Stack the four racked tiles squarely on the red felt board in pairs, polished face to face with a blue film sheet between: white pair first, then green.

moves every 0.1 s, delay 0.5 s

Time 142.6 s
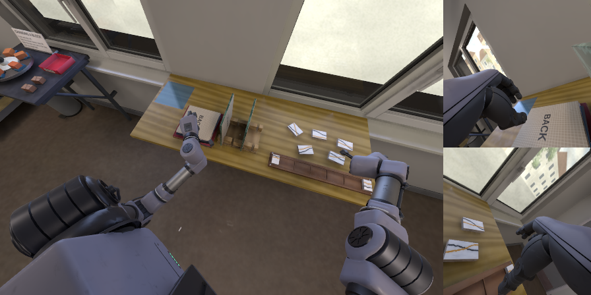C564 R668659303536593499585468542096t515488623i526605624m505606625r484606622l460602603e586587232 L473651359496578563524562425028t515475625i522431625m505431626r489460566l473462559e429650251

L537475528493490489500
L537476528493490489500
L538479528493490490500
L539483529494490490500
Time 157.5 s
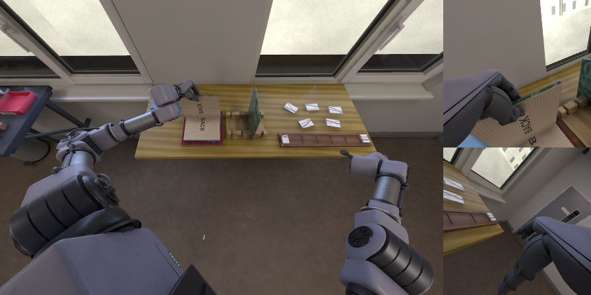C565 R659661301536593499585468541096t515488623i526605624m505606625r484606622l460602603e576589230 L465639381539590520493524403004t515465624i521445625m505447625r488457555l472460551e380611299

L500518471519500500500
L499520473518500501500
L500524476517501501500
L500526478513502502500
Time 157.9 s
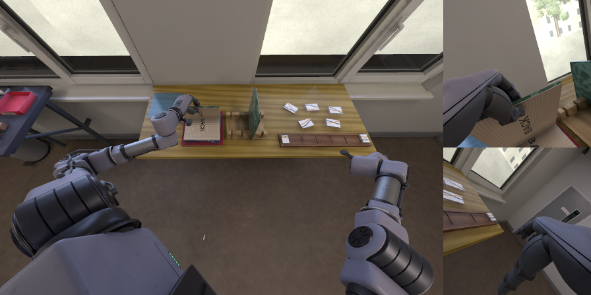C565 R659661301536593499585468541096t515488623i526605624m505606625r484606622l460602603e576589230 L466643367539581543493549413004t515465624i521445625m505447625r488457555l472460551e376619284

L500527479509504504500
L500527480506504505500
L499527483503504506500
L499528485502504507500i499515493
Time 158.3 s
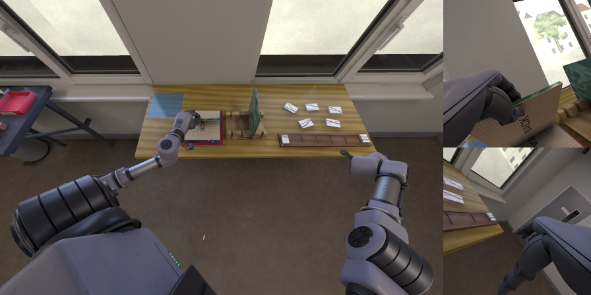C565 R659661301536593499585468541096t515488623i526605624m505606625r484606622l460602603e576589230 L466650356539567563493570429004t515465624i521446625m505447625r488457555l472460551e379631264

L499529488501503508500
L499528491500503507500
L500527493499502507500t504460480i499514494m500519489
L500523496498502507500
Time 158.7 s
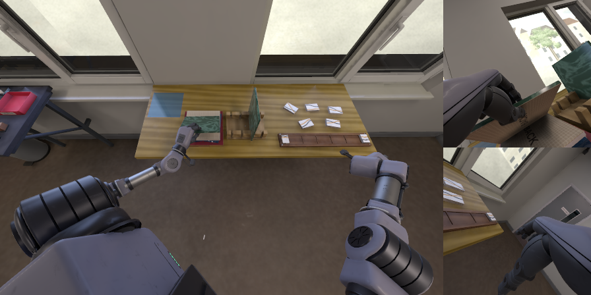C565 R659661301536593499585468541096t515488623i526605624m505606625r484606622l460602603e576589230 L466662347538561569486578439004t515466625i521447624m505448624r488457555l472460551e379632256

L500523497497501506500t502468487i499510496m500515493
L500521499497501505500t500487497i500504499m500506498
L500519501496501505500t500498500i500499500m500501500
L500514503t500497499m500499500
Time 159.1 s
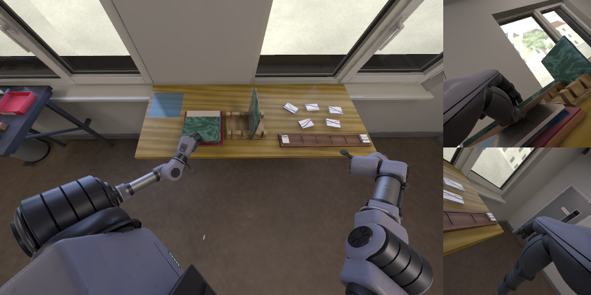C565 R659661301536593499585468541096t515488623i526605624m505606625r484606622l460602603e576589230 L466673341536561570477579443007t516469625i521447624m505446623r488457555l472460551e381634251

L500509503497500502500t500493499i500500499m500501500
L500505503t499492499m500499500
L500506501t499494499i500498500m500498500
L500506500498500501500t499497498i501492500m500493500r500501502l500501502
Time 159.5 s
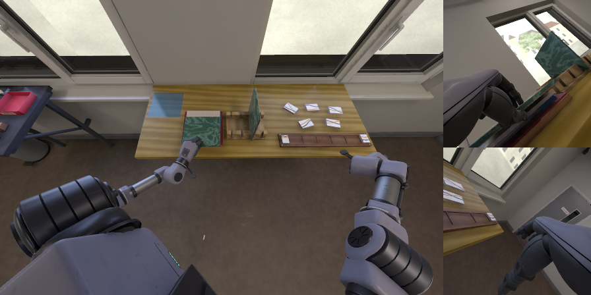C565 R659661301536593499585468541096t515488623i526605624m505606625r484606622l460602603e576589230 L466682339533562571471578445014t516475626i521446625m505446624r488457555l472460551e384637250

L500504499t499500497i501487500m500488501r500502506l500501504
L501503497497500502500t499501498i501487500m500488501r500503507l500501504
L501500495i501491500m500493501r500502506l500501505
L500499492497500501500t500500501i500499501m500500501r500501505
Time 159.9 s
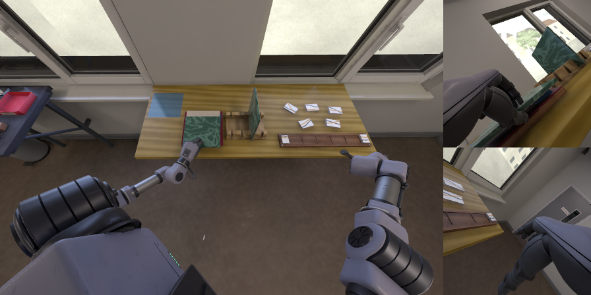C565 R659661301536593499585468541096t515488623i526605624m505606625r484606622l460602603e576589230 L467685340532564570470577444017t516476626i521444624m505443624r488457555l472460551e386638250

L500499491497500501500i500503501l500501503
L501497492l500501502
L502494494499500501500
L502491497
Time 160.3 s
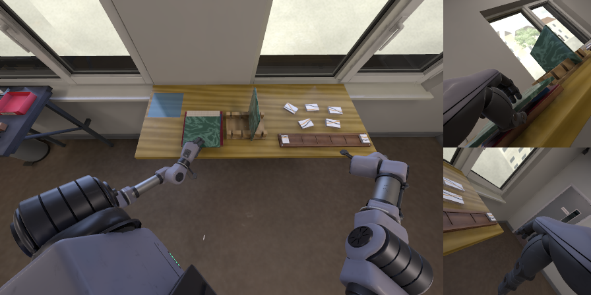C565 R659661301536593499585468541096t515488623i526605624m505606625r484606622l460602603e576589230 L467687339531566568468575441030t515475623i523430625m505430624r489460562l473461555e386638249

L502489501
L502492506
L501495511
L500498515
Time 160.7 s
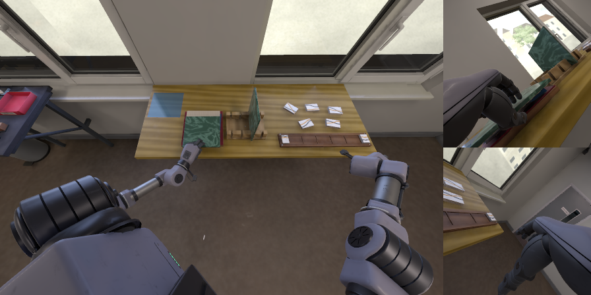C565 R659661301536593499585468541096t515488623i526605624m505606625r484606622l460602603e576589230 L467686336530569566468573439028t515475625i522432626m505432625r489460565l473462559e385637246

L500499517
L500500519t499498500
L500500519
L500500517t499497499
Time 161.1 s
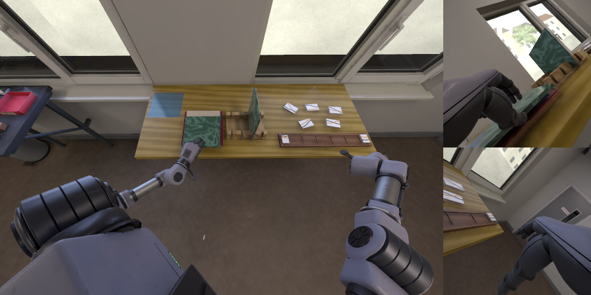C565 R659661301536593499585468541096t515488623i526605624m505606625r484606622l460602603e576589230 L468682337530569566467572439028t515475625i522432626m505432625r489460565l473462559e385637246

L500499515t499498499
L500500511
L500499507
Lt499497500
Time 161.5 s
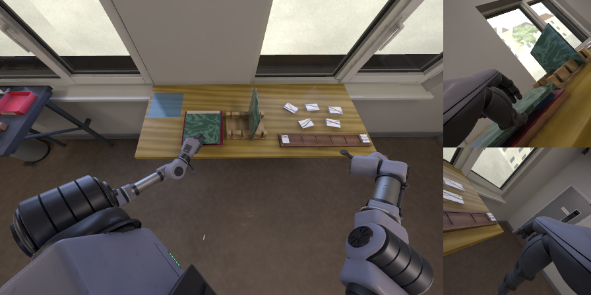C565 R659661301536593499585468541096t515488623i526605624m505606625r484606622l460602603e576589230 L468682343530569566467572439029t516476625i522432626m505432625r489460565l473462559e385637251

L500498500
L500494494
L500488489
L500480486t500499500
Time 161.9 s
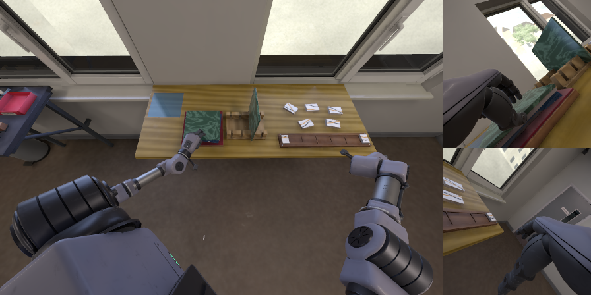C565 R659661301536593499585468541096t515488623i526605624m505606625r484606622l460602603e576589230 L468682349530569566467572439028t515475624i522432626m505432625r489460565l473462559e386638256

L500475487t501501500
L500476490
L500482493
L500490496t500501500
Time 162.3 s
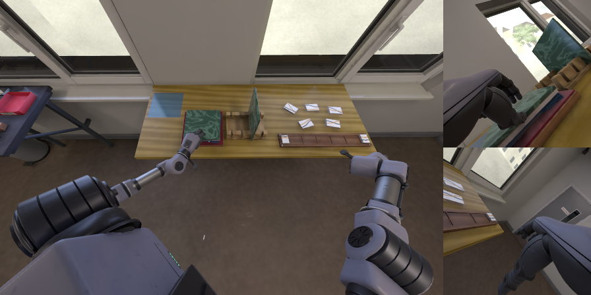C565 R659661301536593499585468541096t515488623i526605624m505606625r484606622l460602603e576589230 L468680348529569566467572439026t514473624i522432626m505432625r489460566l473462559e386637256

hold
hold
hold
hold
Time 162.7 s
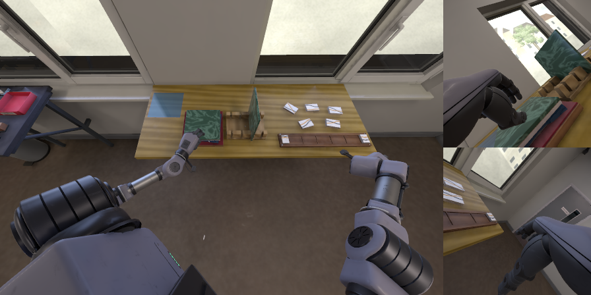C565 R659661301536593499585468541096t515488623i526605624m505606625r484606622l460602603e576589230 L468671343529569566467572439027t515474624i522432626m505432625r489460566l473462559e382635251

hold
L500501499
hold
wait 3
Lt500504501i501495501m500504498
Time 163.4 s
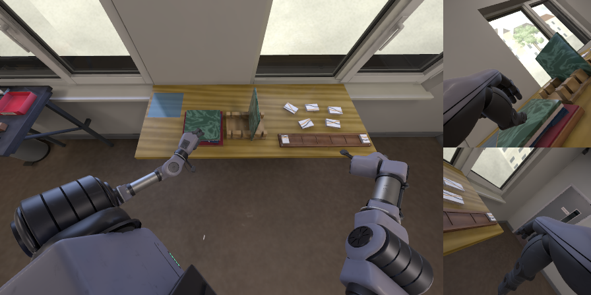C565 R659661301536593499585468541096t515488623i526605624m505606625r484606622l460602603e576589230 L468669342529569566467572439027t515474624i522432626m505432625r489460566l473462559e381635250

Lt500515502i502483502m500517486
Lt500528501i503473501m500523468
Lt500531498i503471498m500518458
Lt500523496i502480497m500507467
Lm500502485
Lm500500494
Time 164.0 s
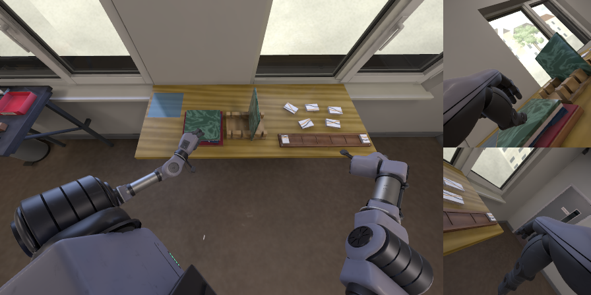C565 R659661301536593499585468541096t515488623i526605624m505606625r484606622l460602603e576589230 L468670342529569566467572439030t515477625i523429626m505435624r489460566l473462559e382635250

hold
Lm500499498
hold
L500500501t500493502i500502501
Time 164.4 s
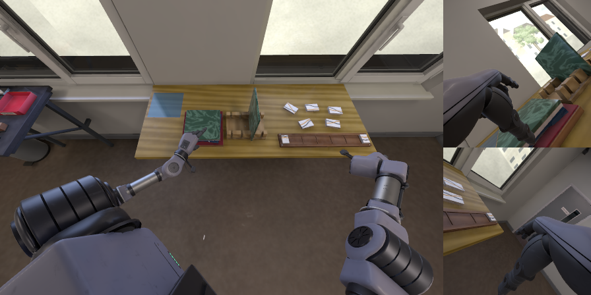C565 R659661301536593499585468541096t515488623i526605624m505606625r484606622l460602603e576589230 L468669342529569566467572439068t515510624i526396625m505457578r489460566l473462559e381635250

L500499506498499500500t500490502i499505501
L500498512496498500500t500488501i499508500
L500496523494496500500t500488500i499509500
L499496534492494500500t500490500i499509500
L499497544490493500500t500490500i499510500
L499498548488492501500t500490500i499511500
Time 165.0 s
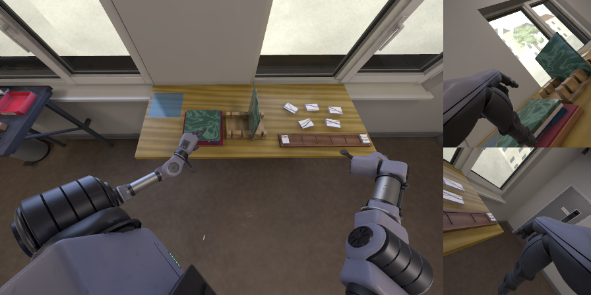C565 R659661301536593499585468541096t515488623i526605624m505606625r484606622l460602603e576589230 L468670342529569566467572439067t515509624i526397625m505456575r489460565l473462559e382635250

L499500550487492501500t500489500i499511500
L500501550487492501500t500490500i499510500
L499501551487492501500t500492500i499510500
L498502551487491502500t500493500i499505500
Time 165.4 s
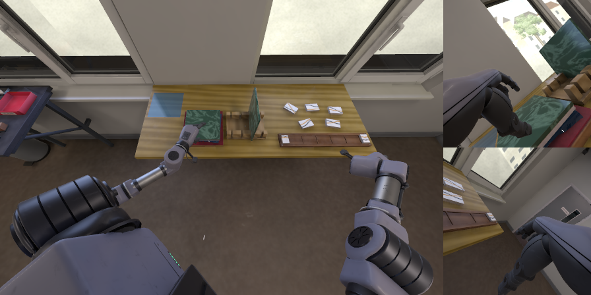C565 R659661301536593499585468541096t515488623i526605624m505606625r484606622l460602603e576589230 L467668353526576560472566430046t515494625i524409626m505456575r489460566l473462559e386637254

L498503551488491502500t500499500i499506500
L498503550488491501500t500498500
L498505550487491501500t500493498i499509498m500500499
L498507550487492501500t500499500i500502500
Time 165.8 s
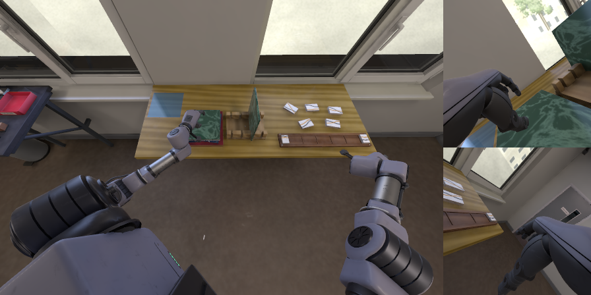C565 R659661301536593499585468541096t515488623i526605624m505606625r484606622l460602603e576589230 L467669373520586548479551417027t515482625i523423626m505456575r489460566l473462559e397642266

L499509546488492501500t500499500
L498511539490493501500t500502501
L499511528493494501500i500499500m500500501
L499509518495496501500
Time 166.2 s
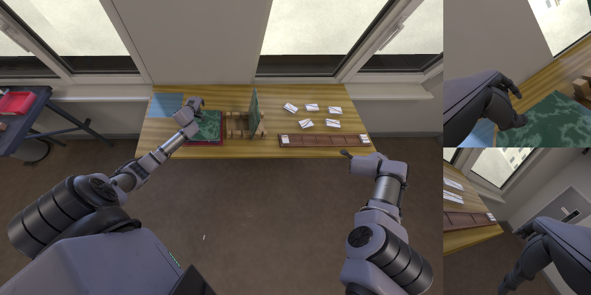C565 R659661301536593499585468541096t515488623i526605624m505606625r484606622l460602603e576589230 L466671393514593533489535407019t515478625i522431626m505456575r489460566l473462559e410641284

L499505508
hold
L499501500
hold
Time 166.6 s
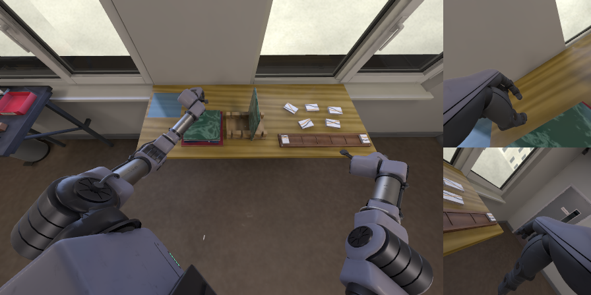C565 R659661301536593499585468541096t515488623i526605624m505606625r484606622l460602603e576589230 L465675410511598519499519402017t515476624i522432626m505456574r489460566l473462559e426635300

hold
B504498506
B511494519
B519489534
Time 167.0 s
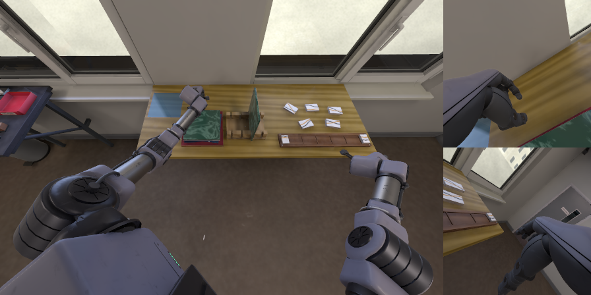C565 R659661301536593499585468541096t515488623i526605624m505606625r484606622l460602603e576589230 L465677414510598516501516401017t515476625i522432626m505456575r489460566l473462559e432632305

B527486547
B534483558
B540481567
L501499501 B544479574
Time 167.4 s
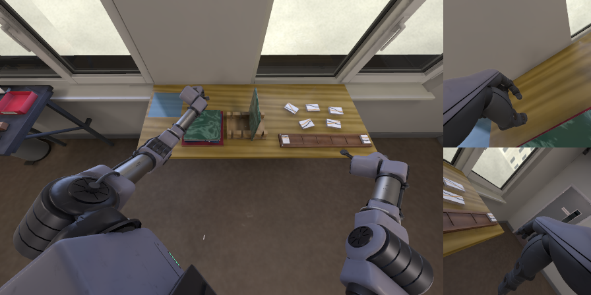C565 R658661302536593499585468542096t515488623i526605624m505606625r484606622l460602603e576589230 L464677413510598516501516401017t515476625i522432626m505456575r489460566l473462559e432632305

B546478577
B546478578
B544479575
B539482567
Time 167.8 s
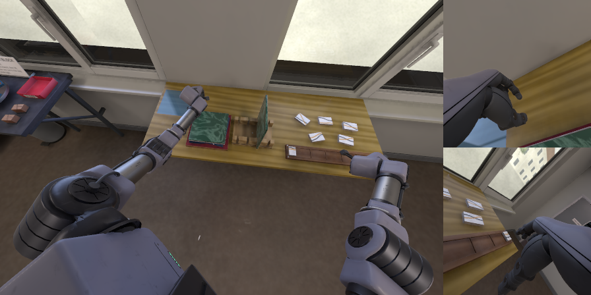C565 R664662307536593500584468544096t515488623i526605624m505606625r484606622l460602603e582590231 L468678415510598516504516401017t515476625i522432626m505456575r489460566l473462559e438633305

B534484558
B528486548
B520489536
B512494522
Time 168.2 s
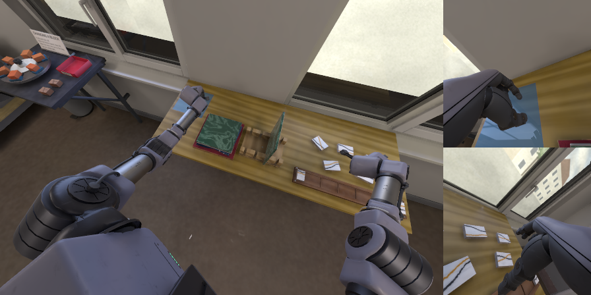C564 R660659313536593500584468543096t515488623i526605624m505606625r484606622l460602603e577587236 L464675421510598516503516401017t515476625i522432626m505456575r489460566l473462559e433630312

hold
hold
hold
hold
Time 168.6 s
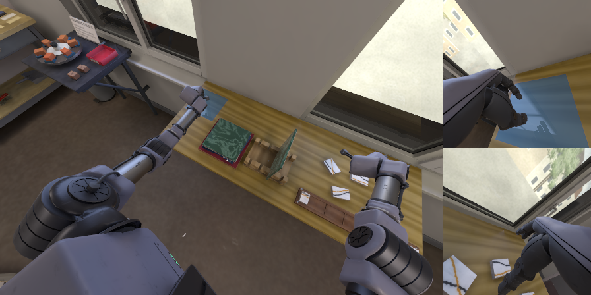C565 R661665308536593499585468542096t515488623i526605624m505606625r484606622l460602603e578594234 L466681418510598516502516401017t515476625i522432626m505456575r489460566l473462559e434637308

hold
hold
hold
L500506500
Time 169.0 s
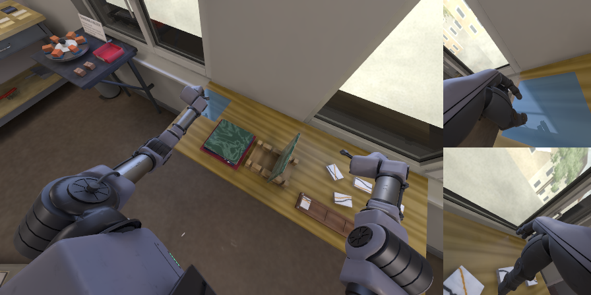C565 R664662305536593499585468541096t515488623i526605624m505606625r484606622l460602603e582591234 L471679418510598516501516401017t515476625i522432626m505456575r489460566l473462559e438634309

L500514500
L500525500
L500531500
L500532500
L500526500
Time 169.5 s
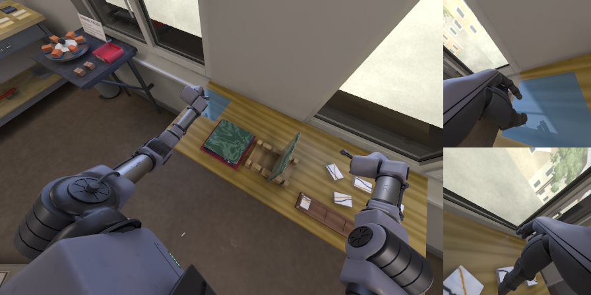C565 R664662305536593499585468541096t515488623i526605624m505606625r484606622l460602603e582591234 L471679418510598516501516401017t515476625i522432626m505456575r489460566l473462559e438634309

L499517499500499500500
L498510498
L496504494
L492503487
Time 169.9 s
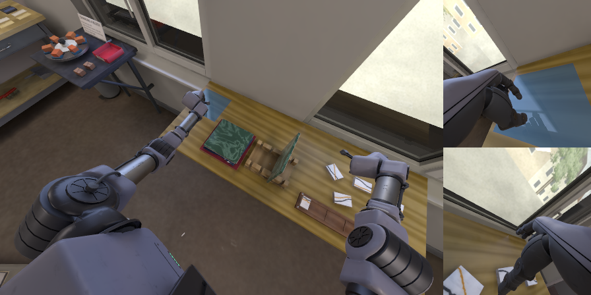C565 R661661303536593499585468542096t515488623i526605624m505606625r484606622l460602603e579589231 L467688414510598516501516401017t515476625i522432626m505456575r489460566l473462559e438633305

L485503477
L480503470
L477503465
L476503462t499503500
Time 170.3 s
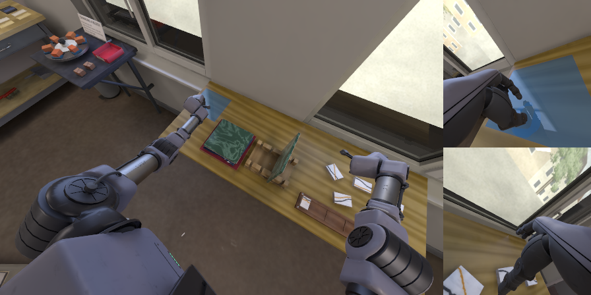C565 R661661303536593499585468542096t515488623i526605624m505606625r484606622l460602603e579589231 L467694414510598516502516401017t515476625i522432626m505456575r489460566l473462559e442632305

L475502461t499504500
L475502461
L476502462t499505501
L476502462
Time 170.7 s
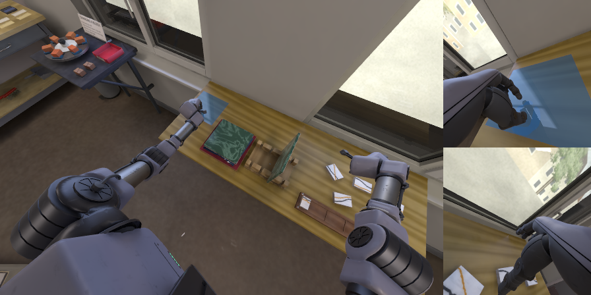C565 R664662305536593499585468541096t515488623i526605624m505606625r484606622l460602603e582591234 L465696408510598516502516401014t516473624i522432626m505456575r489460566l473462559e434639302

L475502461
L474503461
L475503461
L476503461t499504500
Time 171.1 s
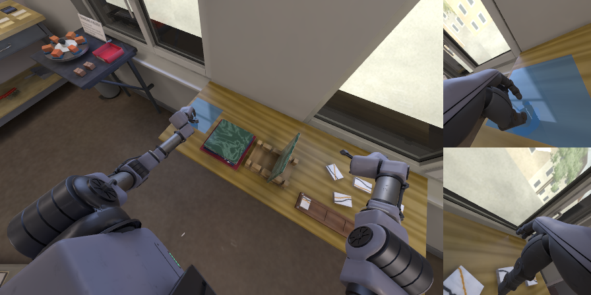C565 R664662305536593499585468541096t515488623i526605624m505606625r484606622l460602603e582590234 L455696393510598516502516401015t515474624i522432626m505456575r489460566l473462559e415642290

L476503461t499505501
L475503462
L478502466t498506501
L481503469
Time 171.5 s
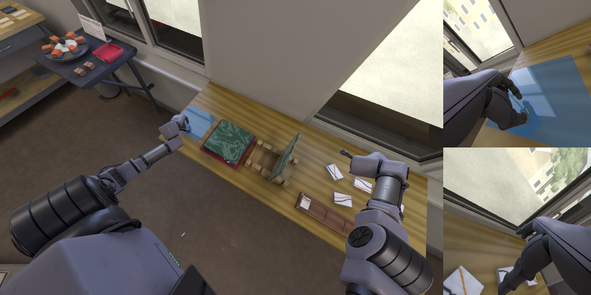C565 R664662305536593499585468541096t515488623i526605624m505606625r484606622l460602603e582590234 L445695378510598517502516401016t515474624i522432626m505456575r489460566l473462559e397638280

L485503475
L488502482t498506501
L492500488t498507501
L495498492501500500500
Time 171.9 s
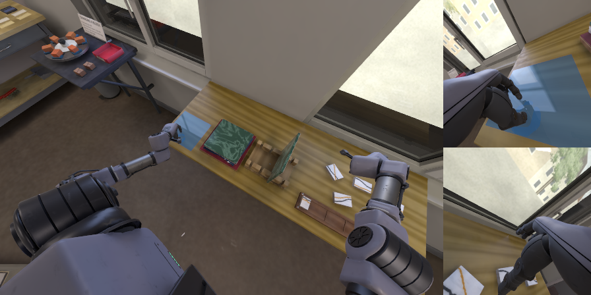C565 R664662305536593499585468541096t515488623i526605624m505606625r484606622l460602603e582591234 L435695363510598516502516401015t516474624i522432626m505456575r489460566l473462559e381628273

L495495491504499501500
L493492487507499502500t500502500
L490492481511498503500t501497499
L488494477513497503500t501495499
